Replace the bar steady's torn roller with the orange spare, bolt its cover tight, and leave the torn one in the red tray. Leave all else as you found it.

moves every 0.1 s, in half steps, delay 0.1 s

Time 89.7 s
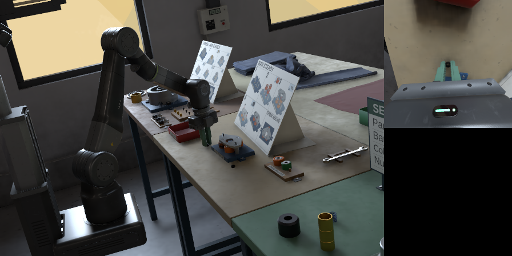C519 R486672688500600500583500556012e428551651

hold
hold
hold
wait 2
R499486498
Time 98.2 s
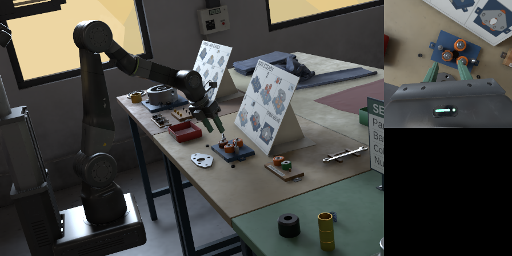C519 R499651666532593519565493425045e412540627

R512520510514526497500
R504512503506510499500
hold
hold
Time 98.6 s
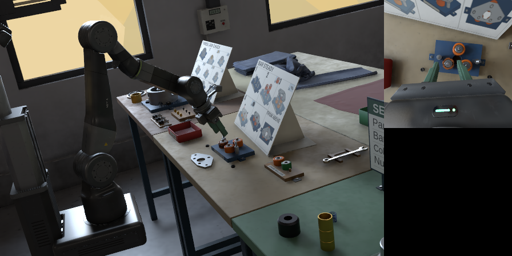C519 R502654669537590522550500414045e415541630

hold
R499512498
R500528500
R500540500
R497544499
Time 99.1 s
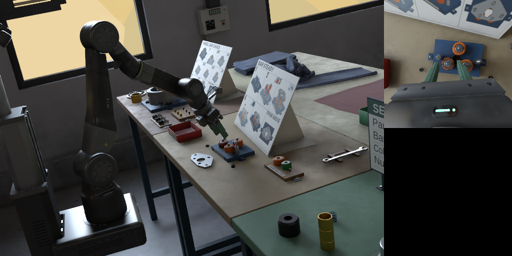C519 R502657669537590522551500414045e417542631

R497540499
R498528501
R499514498
hold
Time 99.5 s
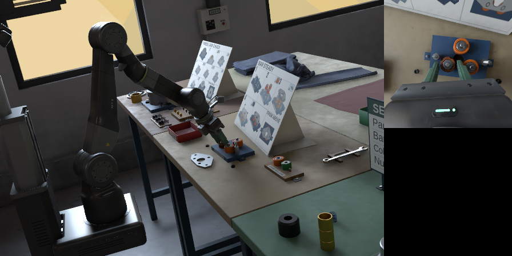C519 R502666669537590522551500414045e422544635

hold
R497500499502500499460
R497500499502500499460
R499498498500500500460
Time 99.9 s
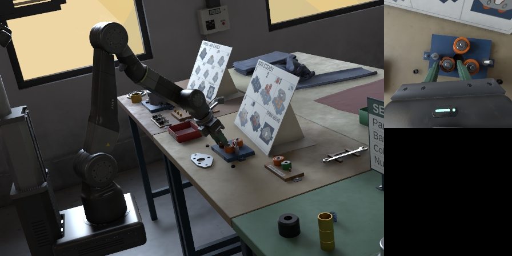C519 R502666669537590522551500414045e423544635

R500498500500500500463
hold
hold
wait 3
R499486498
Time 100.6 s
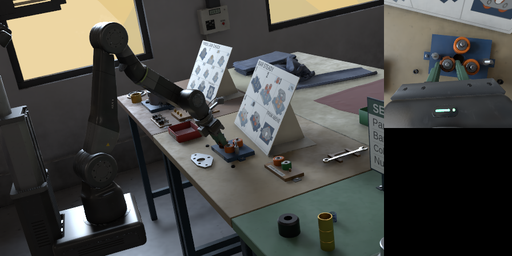C519 R502666669537590522551500414037e423544635

R499474498
R500464500
R500456500
R497444504
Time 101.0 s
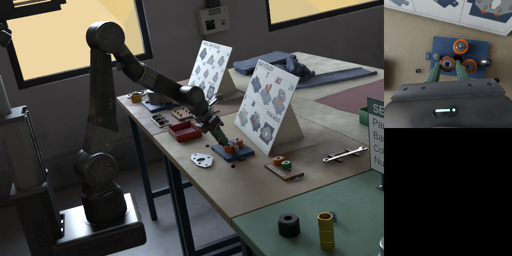C519 R502662669537590522551500414037e420543633

R490434512500496500500
R473444539498490501500
R457460568498484501500
R446476583498480501500
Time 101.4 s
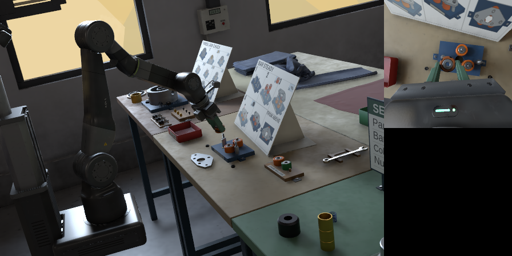C519 R500650672536590523554500416037e412540629

R444484586500480500500
R443492589501480502500
R443496589501478502500
R444498586501478502500
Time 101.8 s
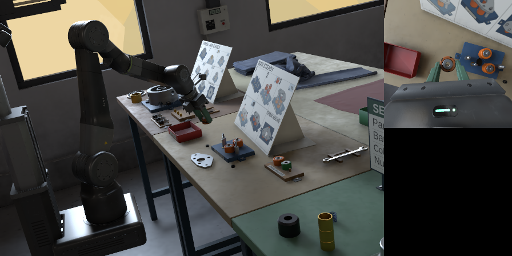C519 R488646691532591527565499424037e408540631

R444500586503478501500
R442504587503478501500
R444510586502480499500
R447516584502480499500
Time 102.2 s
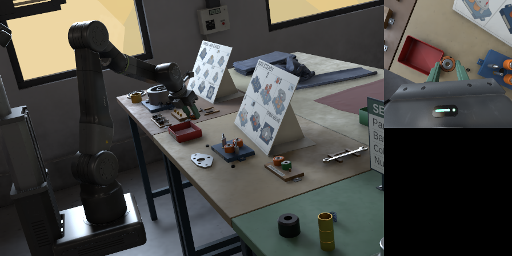C519 R476646710527591532576500436037e406541637

R451524578503480501500
R458534565503484501500
R467544549502488499500
R481540528
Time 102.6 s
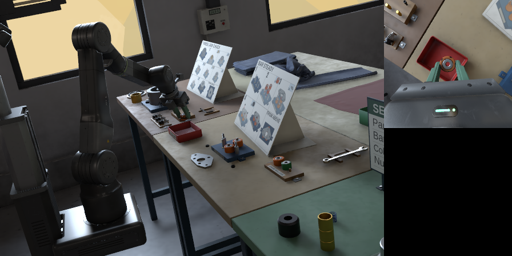C519 R465652727523590536584500446037e407544647

R491530509
R497514499
R499504498500498500500
hold
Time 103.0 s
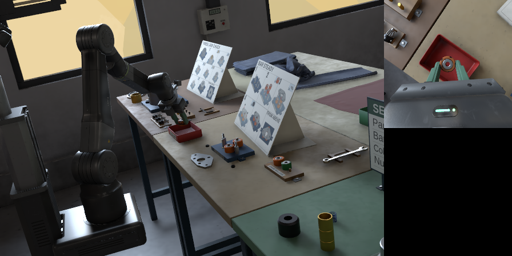C519 R463659731522590537586500449037e408546652

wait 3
R501498497
R503498496
hold
hold
